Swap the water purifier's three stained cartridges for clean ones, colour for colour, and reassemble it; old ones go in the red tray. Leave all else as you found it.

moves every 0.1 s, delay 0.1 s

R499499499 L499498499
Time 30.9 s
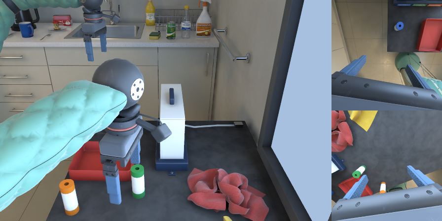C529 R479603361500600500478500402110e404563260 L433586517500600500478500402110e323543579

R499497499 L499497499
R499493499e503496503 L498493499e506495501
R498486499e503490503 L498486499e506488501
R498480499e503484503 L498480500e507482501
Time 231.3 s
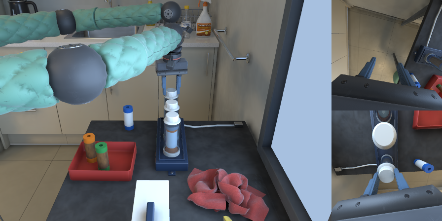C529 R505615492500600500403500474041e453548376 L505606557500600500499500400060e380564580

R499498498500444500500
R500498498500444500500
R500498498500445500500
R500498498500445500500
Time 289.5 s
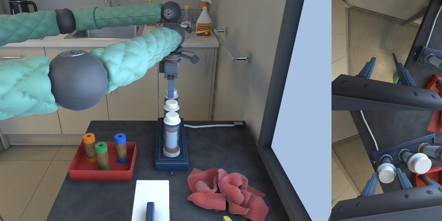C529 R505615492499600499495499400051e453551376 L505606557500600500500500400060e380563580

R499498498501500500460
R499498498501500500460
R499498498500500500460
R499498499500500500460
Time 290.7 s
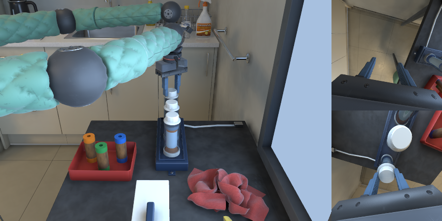C529 R505615492500600501410500456041e453549375 L505606557500600500500500400060e380563580

R499498498499555500500
R499498498499555501500
R499498498499556501500
R499498498499555501500
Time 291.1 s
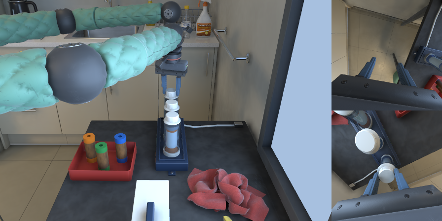C529 R505615492500600500407500537041e453548375 L505606557500600500500500400060e380563580

R499498499499555501500
R499498499500555500500
R499498498500556500500
R499498498500555500500
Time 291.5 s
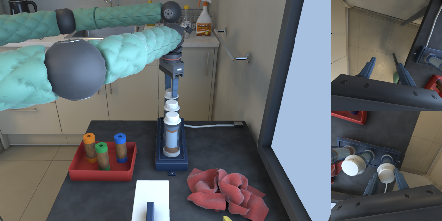C529 R505615492500600500465500594041e452546376 L505606557500600500500500400060e380563580

R499498498500555500500
R499498498500555500500e496499514
R499498498500556500500
R499498498500555500500
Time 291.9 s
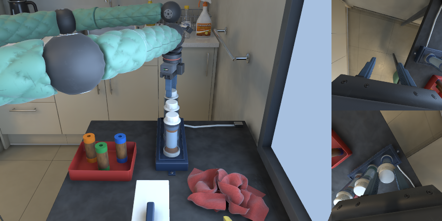C529 R505615492500600500546500589041e452543376 L505606557500600500500500400060e380564580

R499498498499554500500
R499498498499555500500
R499498498499552500500
R499498498499532500500
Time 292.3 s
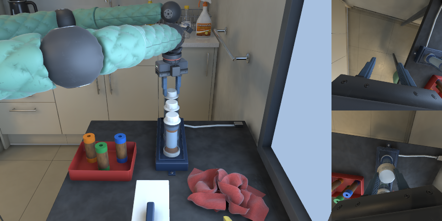C529 R505615492500600501597500526041e451540377 L505606557500600500500500400060e380564580

hold
hold
hold
R499498498499500500510
R499498498499500500509
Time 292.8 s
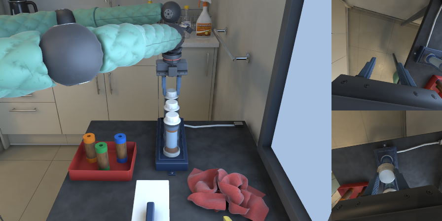C529 R505615492500600500600500508041e451539377 L505606557500600500500500400060e380564580

hold
hold
R498499500500487500500
R498499499500465500500
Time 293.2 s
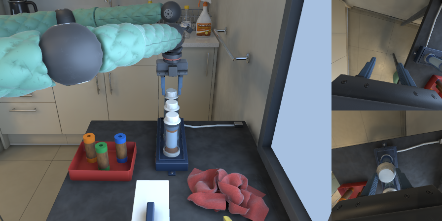C529 R505615492500600500600500507050e451539377 L505606557500600500500500400060e380564580

R499499498500450500500
R499498499500446500500
R499498499500444500500
R499498499501445500500
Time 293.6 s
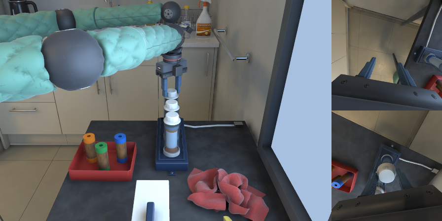C529 R505615492500600500574501567050e452542377 L505606557500600500500500400060e380564580

R498498499501446500500
R498498498500446500500
R499499498500446500500
R499498499500445500500
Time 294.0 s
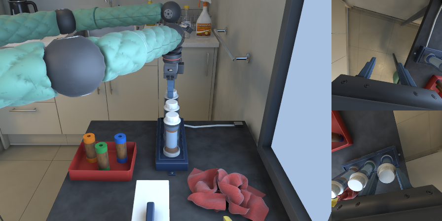C529 R505615492500600500500500600050e452545376 L505606557500600500500500400060e380564580

R499498499500446500500
R499499499501446500500
R499499499501446500500
R499498498500445500500
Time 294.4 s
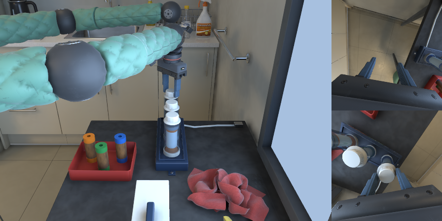C529 R505615492499600500426500568050e452547376 L505606557500600500500500400060e380564580

R499497498500444500500
R499498499501445500500
R499498499501445500500
R499498499500445500500
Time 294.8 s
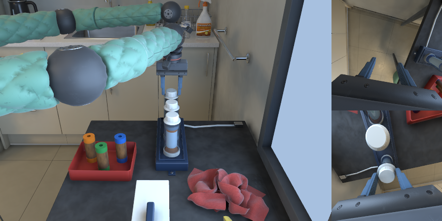C529 R505615492499600500400499491050e453549376 L505606557500600500500500400060e380564580

R499498499500444500500
R498499499500445500500
R499499498500444500500
R499498498501445500500
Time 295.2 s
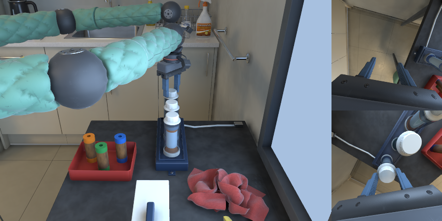C529 R505615492500600500440499420050e453551376 L505606557500600500500500400060e380564580

R499498499501458500500
R499498499500479500500
hold
hold
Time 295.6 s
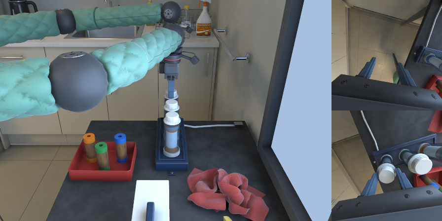C529 R505615492499600500495500400050e453552375 L505606557500600500500500400060e380564580

R499498499500500500460
R499498499500500500460
R498498499500500500460
R498498498500500500460
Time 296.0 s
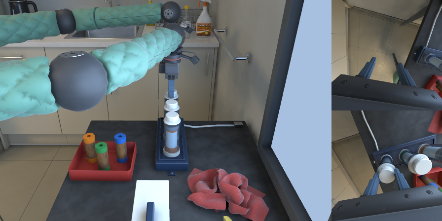C529 R505615492499600500496500400042e453552376 L505606557500600500500500400060e380564580

R498498498500500500490
R498498498500501500490
R498498498500513500490
R498498498500534500500
R498498498500550499500e497500512
